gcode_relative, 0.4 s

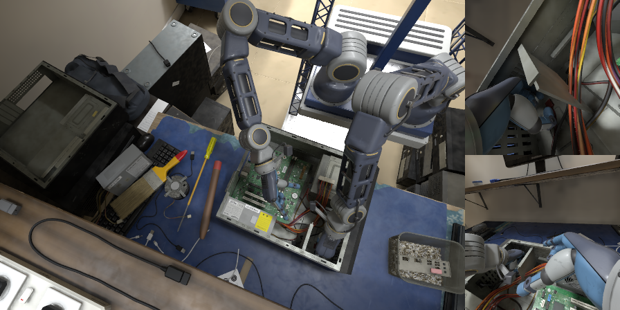R 671 -161 185, 5 82 -57, 100 -6 0, 60, tips 12 -10 103, 13 88 104, 5 37 62, -8 34 55. L 746 -23 13, 2 0 -100, -100 1 -2, 12, tips 15 -22 90, 14 -58 92, 5 -37 62, -8 -34 55. Camera 854 -217 959, -31 -19 -93, -36 93 -7

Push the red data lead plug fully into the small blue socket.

T1 G91 G1 X0.0 Y0.0 Z0.0 A0.0 B0.0 C0.0 S60.1
T2 G91 G1 X-0.5 Y0.1 Z-10.4 A0.0 B-0.5 C0.0 S13.7
